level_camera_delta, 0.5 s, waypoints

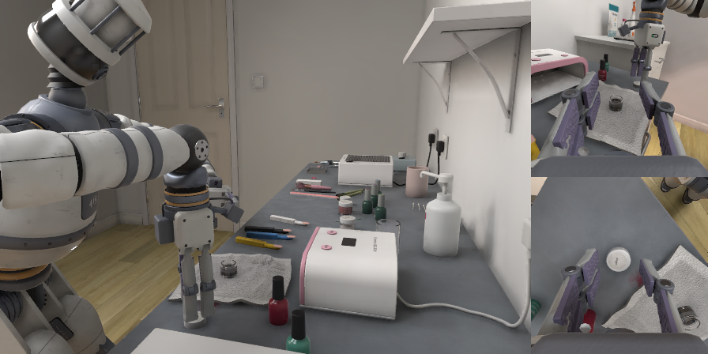R -117 302 548, 0 100 0, -46 0 89, 50. L -102 241 811, 23 0 -97, -97 -10 -23, 50. Camera 1096, 0 21 98, 100 2 0

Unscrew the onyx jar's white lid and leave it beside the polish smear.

R488434504500500500500 L500500500
